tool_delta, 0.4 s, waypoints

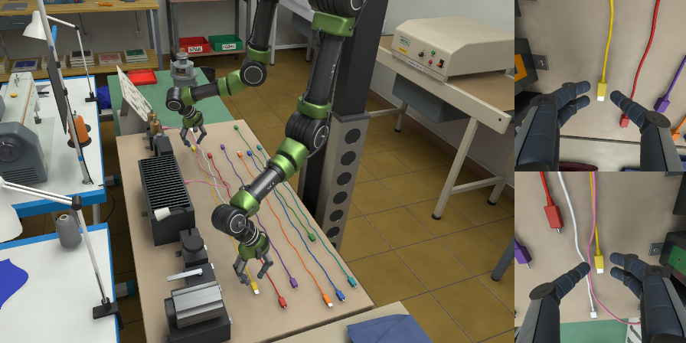R -250 918 1511, -5 100 7, -93 -2 -36, 27, tips 0 -23 146, 12 22 147, -12 21 147. L 23 921 768, 1 100 -9, 94 2 35, 27, tips 0 23 146, 12 -22 147, -12 -22 147. Base. Camera 1768, 2 58 82, 100 -4 0

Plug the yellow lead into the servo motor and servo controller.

R500499528499500502492t500504500i500495500m500494500 L502503527501501501491t500494500i500505500m500504500 B500500500
